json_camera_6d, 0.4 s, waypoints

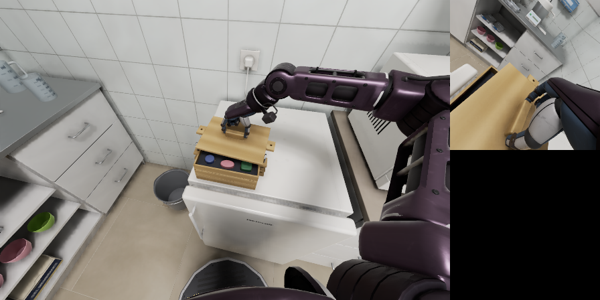R 31 -54 510, 1 64 77, -95 -23 20, 37, tips 13 6 105, 12 73 105, 5 38 53, -8 35 47, -18 35 43. Base. Camera 513, 0 -64 -77
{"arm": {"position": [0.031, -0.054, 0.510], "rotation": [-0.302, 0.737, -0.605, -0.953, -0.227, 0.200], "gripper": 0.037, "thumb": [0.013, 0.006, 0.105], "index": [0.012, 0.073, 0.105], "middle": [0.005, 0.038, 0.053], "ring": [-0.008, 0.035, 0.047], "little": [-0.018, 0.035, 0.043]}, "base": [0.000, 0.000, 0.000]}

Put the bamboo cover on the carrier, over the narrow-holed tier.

{"arm": {"position": [0.016, -0.028, 0.510], "rotation": [-0.220, 0.746, -0.628, -0.975, -0.165, 0.146], "gripper": 0.022, "thumb": [0.014, 0.029, 0.102], "index": [0.014, 0.049, 0.103], "middle": [0.005, 0.038, 0.054], "ring": [-0.008, 0.035, 0.047], "little": [-0.018, 0.035, 0.043]}, "base": [0.000, 0.000, 0.000]}
